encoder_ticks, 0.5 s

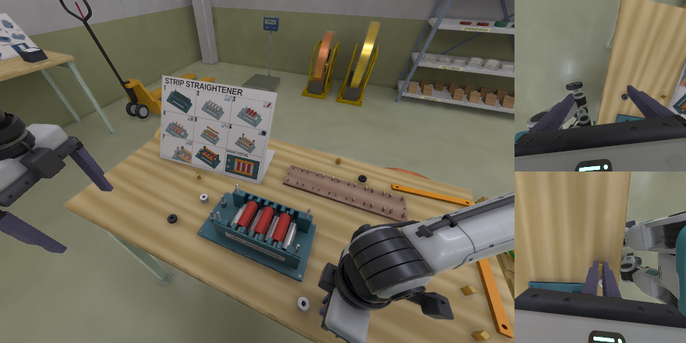R joints 95 35 -117 141 74 -72 42, 246 -130 31, 0 0 -100, -91 42 0, 10. L joints 116 86 -104 125 99 -99 -50, 332 375 179, 0 0 -100, 100 0 0, 128. Torso joints 347. Base. Camera 151 8 518, 70 7 -72, 10 -100 0
3133,2448,721,3653,2892,1227,2526,10,3369,3022,870,3468,3171,921,1478,128,347,0,0,2048

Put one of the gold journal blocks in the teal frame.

3227,2358,863,3555,3116,1180,2714,0,3371,3022,871,3467,3173,919,1478,128,346,0,0,2048
